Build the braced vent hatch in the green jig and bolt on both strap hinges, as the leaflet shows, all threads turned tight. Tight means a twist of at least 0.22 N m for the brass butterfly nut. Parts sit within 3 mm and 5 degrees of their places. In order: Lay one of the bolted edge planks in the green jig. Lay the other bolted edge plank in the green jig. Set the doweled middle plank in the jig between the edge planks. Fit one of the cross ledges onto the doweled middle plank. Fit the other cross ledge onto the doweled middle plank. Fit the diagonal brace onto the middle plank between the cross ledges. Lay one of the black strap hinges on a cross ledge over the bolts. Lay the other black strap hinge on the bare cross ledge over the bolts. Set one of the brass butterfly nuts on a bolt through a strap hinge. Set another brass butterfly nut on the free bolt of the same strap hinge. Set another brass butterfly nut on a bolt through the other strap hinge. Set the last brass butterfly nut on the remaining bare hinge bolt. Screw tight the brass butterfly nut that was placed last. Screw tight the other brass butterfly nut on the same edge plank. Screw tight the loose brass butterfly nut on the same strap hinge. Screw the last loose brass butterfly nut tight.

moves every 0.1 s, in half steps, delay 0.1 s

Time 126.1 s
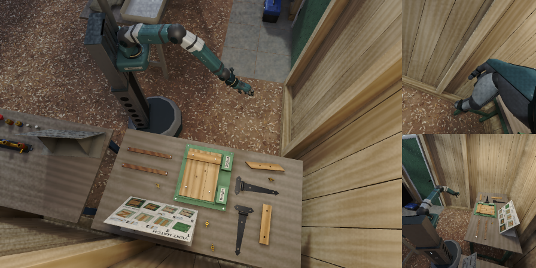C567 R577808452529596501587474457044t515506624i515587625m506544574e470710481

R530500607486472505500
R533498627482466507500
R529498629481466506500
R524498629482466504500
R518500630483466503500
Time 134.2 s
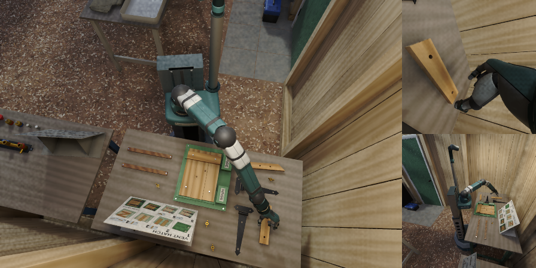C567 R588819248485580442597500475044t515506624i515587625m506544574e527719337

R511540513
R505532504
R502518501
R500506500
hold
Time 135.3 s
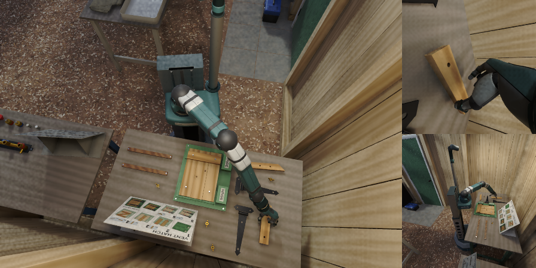C567 R591830250486580441597500477044t515506624i515587625m506544574e528727337

R502524501
R499522502
hold
R500504500
hold
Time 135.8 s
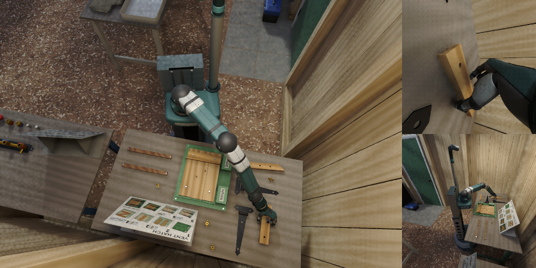C567 R591836250486580441597500477044t515506624i515587625m506544574e529732336

Rt500506500i500494500
hold
Ri500495500
Rt500504500i500495500
Rt500503500i500495500
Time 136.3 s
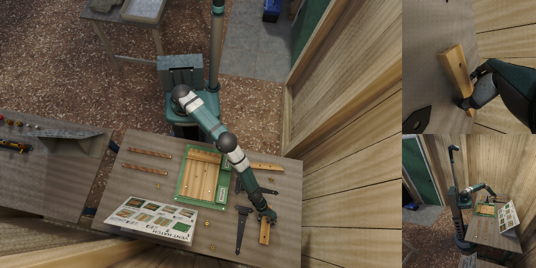C567 R591836250486580441597500477036t515511624i515582625m506544574e529733336

Rt500504500i500495500
Rt500504500i500495500
Rt500504500i500501500
Rt500505500i500495500
Rt501514498i501485497m500500497
Rt502523495i503475494
Rt502525494i503474493m500500497
Rt502527494i503473493m500500497
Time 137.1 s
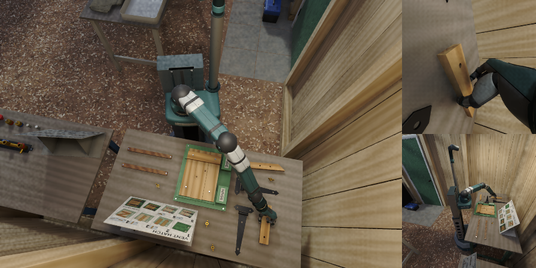C567 R591836250486580441597500477028t515517624i515575625m506544571e529732336

Rm500500497
Rm500500497
Rm500500497
hold
R500496500m500500497
R500490500
R500478500m500500497
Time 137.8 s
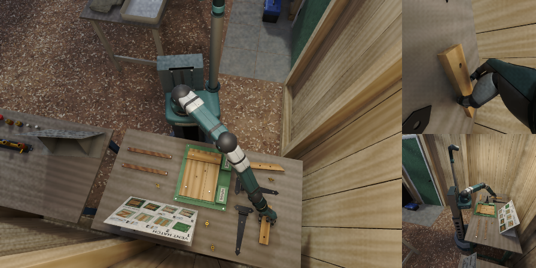C567 R591836250486580441597500477028t515516624i514575625m506544566e529732336

R500466500
R490448500
R473432503500504500500m500501499
R452420507500506500500
R430414511502508501500
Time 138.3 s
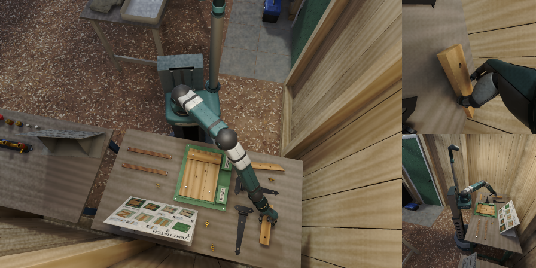C567 R587822251486579441597499476028t515516624i514575625m506544563e526715337

R415412514502510501500
R405412517500512500500
R403412520500512500500
R402412522502512501500
R404412526502512501500
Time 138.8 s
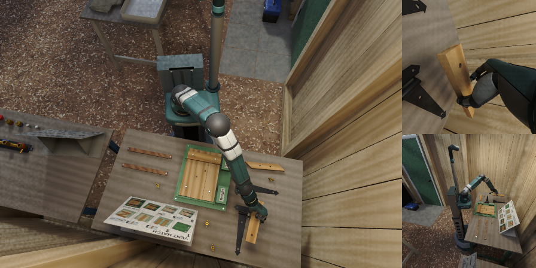C567 R564798256481579442594499467028t515516624i514575625m506545563e512687344

R407410528502512501500t500527493
R406410530502512501500
R408410534502512501500
R411410536502512501500
R412408539500512500500
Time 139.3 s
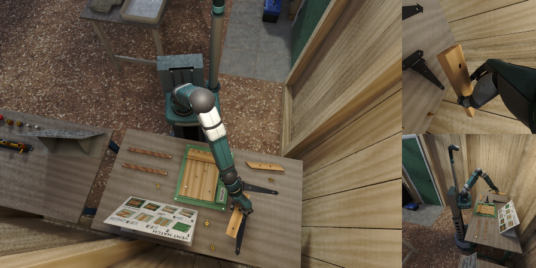C567 R539774264474580445590499457028t514517624i514575625m506545563e496666361

R410410538500512500500
R407414536502514501500
R395428524502518501500
R382446508502522501500
R374468492502526501500
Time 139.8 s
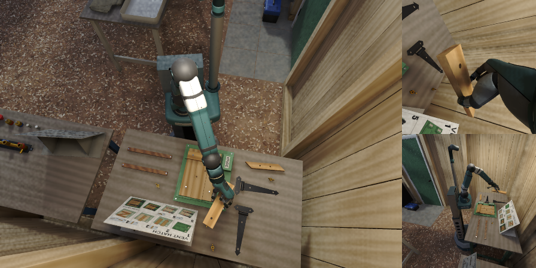C567 R514752273467580449583499445028t514517624i514575625m506545563e483655381

R370488484502528501500
R366496483500528500500
R363500486499528502500
R362500495499528502500
R363500501502530501500
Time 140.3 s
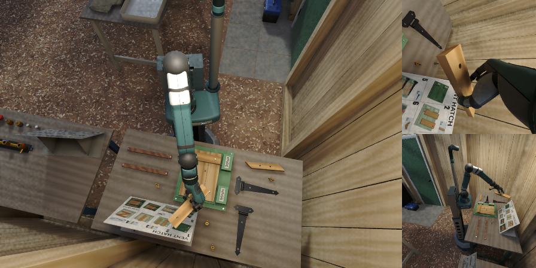C567 R483750270456580458569500427028t514517624i514575625m506545563e478654382

R362500508502530501500t502526494
R364500516499528502500
R392500515499522502500
R444498508
R480500503502504501500
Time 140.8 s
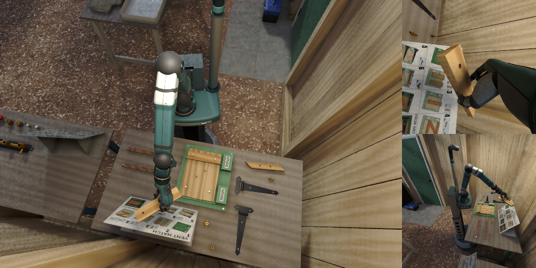C567 R449750272447580471548500412028t514517624i514575625m506545563e473655382

hold
R496500499
R468498506499506502500
R420500521500518500500
R387500536500526500500
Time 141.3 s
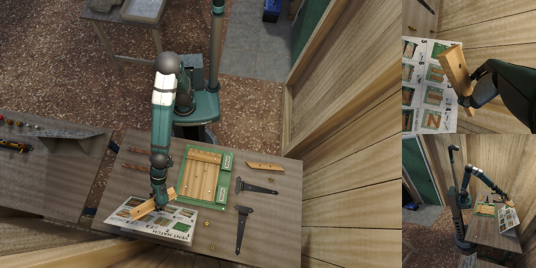C567 R443750274446580473544500410028t514517624i514575625m506545563e471655382

R376500543500528500500
R379500550500528500500
R380500558502528501500
R383498565500528503500
R383498571499528502500
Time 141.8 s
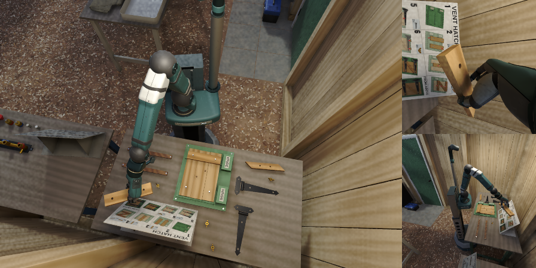C567 R411750286441580488520500402028t514517624i514575625m506545563e466655384

R389500577500530500500
R392500582502528501500
R396500590502528501500t503527494
R401500594502528501500
R408498598500528500500
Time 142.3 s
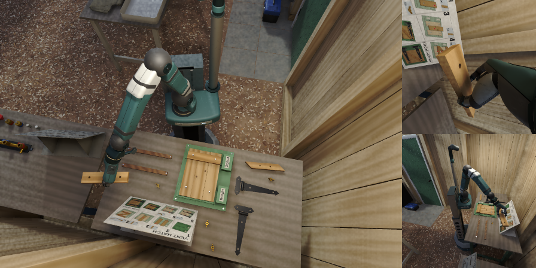C567 R383750307440580504494500400028t514517624i514575625m506545563e461655387

R411498604500530500500
R418500608500528503500
R424500613500528503500
R429498617502528501500
R434498620502528501500
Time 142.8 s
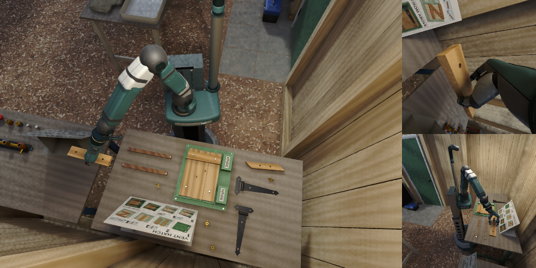C567 R363750331442580518471500404028t514517624i514575625m506545563e458655391

R441500623500528500500
R449500626500530500500
R457498630500528500500
R463498632502528501500
R469500629502528501500
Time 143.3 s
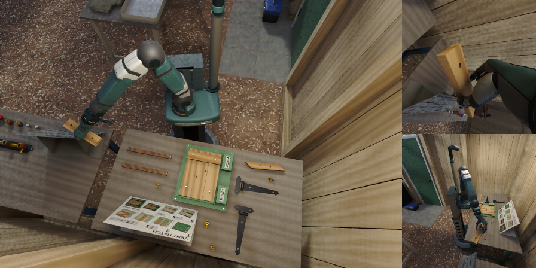C567 R347750367450580533444500417028t514517624i514575625m506545563e455655397

R477500622502526501500
R484500613501524498500
R491498600501520498500
R494498585502518501500
R497498568502514501500
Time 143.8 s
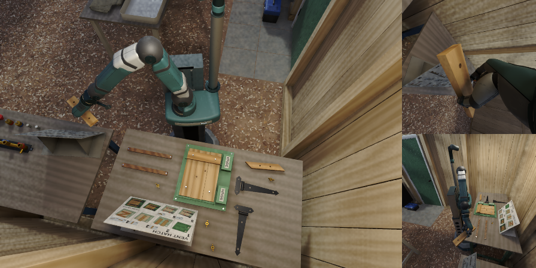C567 R342750394458580543429501430028t514517624i514575625m506545563e454655401

R500500554502510501500
R500500540500508500500
R500500527500506500500
hold
hold
